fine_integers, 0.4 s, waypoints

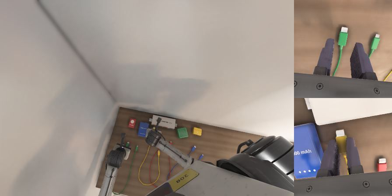R 256 -106 35, 24 -20 -95, -65 -76 0, 15. L 257 111 59, 21 -23 -95, -74 -68 0, 31. Base. Head -29 69. Camera 209 -27 896, 32 -17 -93, -48 -88 0
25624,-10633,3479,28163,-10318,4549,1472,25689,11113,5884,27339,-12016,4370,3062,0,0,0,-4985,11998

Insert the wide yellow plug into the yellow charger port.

25903,-10948,3455,28164,-10327,4553,10,25673,11121,5885,27339,-12016,4365,3062,-12,16,0,-4961,11999
